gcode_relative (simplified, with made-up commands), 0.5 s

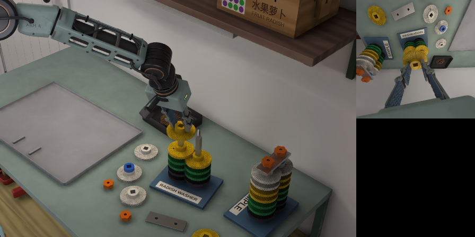R 617 -162 289, 41 13 -90, -33 94 -1, 32. Base. Camera -165 -939 1116, 57 57 -59, 71 -70 0

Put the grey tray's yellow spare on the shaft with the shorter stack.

G91 G1 X44.2 Y-1.8 Z-5.4 A0.0 B0.1 C0.0 S0.0
